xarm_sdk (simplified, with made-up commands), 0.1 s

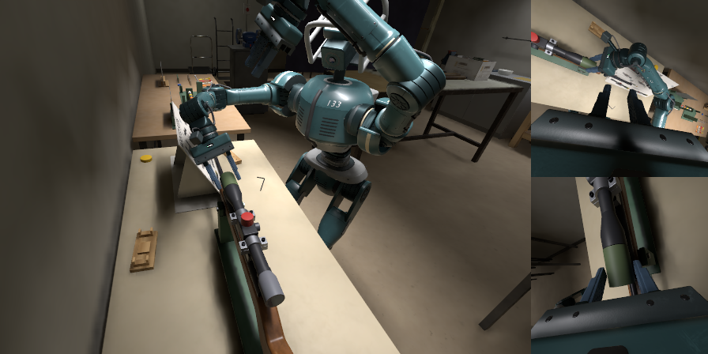R 532 31 216, -9 61 -79, 85 -36 -38, 49. L 454 32 509, 31 -41 -86, -22 -91 35, 30. Base. Camera 878 526 629, -59 -59 -55, -74 67 7
right.set_servo_cartesian([532.3, 31.2, 216.1, -154.3, -29.1, 53.7])
right.set_gripper_position(376)
left.set_servo_cartesian([454.0, 31.9, 508.9, 157.6, -22.2, -5.0])
left.set_gripper_position(234)
base.move(0.0, 0.0, 0.0)

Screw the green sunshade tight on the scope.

right.set_servo_cartesian([531.0, 31.2, 215.9, -182.5, -31.4, 68.1])
left.set_servo_cartesian([453.9, 31.7, 509.2, 157.6, -22.2, -5.0])
base.move(0.0, -0.1, 0.0)
